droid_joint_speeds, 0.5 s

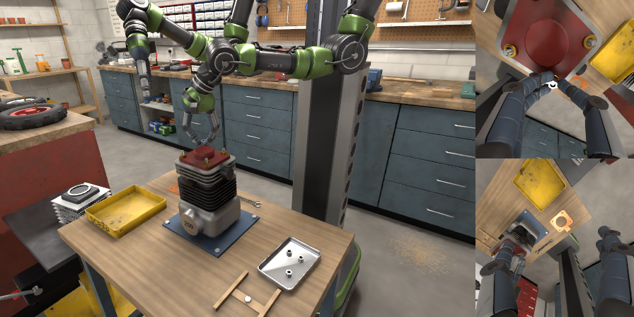R joints 23 15 107 41 -106 121, 535 -335 385, 0 0 -100, -59 -81 0, 126, tips 0 -75 146, 12 74 147, -12 74 147. L joints -37 18 81 15 -61 156, 512 -140 255, 0 0 -100, 52 -85 0, 7, tips 0 12 146, 12 -10 147, -12 -13 147. Torso joints 829. Base. Camera 1027 395 549, -70 -56 -44, -61 79 -4

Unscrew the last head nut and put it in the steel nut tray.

[0.00, 0.00, 0.00, 0.00, 0.00, 0.00, 0.00, 0.000, 0.000, 0.000, 0.000, 0.000, 0.000, 0.000, 0.000, 0.000, 0.12, 0.34, -0.52, 0.64, -1.00, -1.88, 0.85, 0.000, 0.010, 0.000, 0.000, -0.014, 0.000, 0.000, -0.005, -0.002, 0.000, 0.000, 0.000, 0.000]
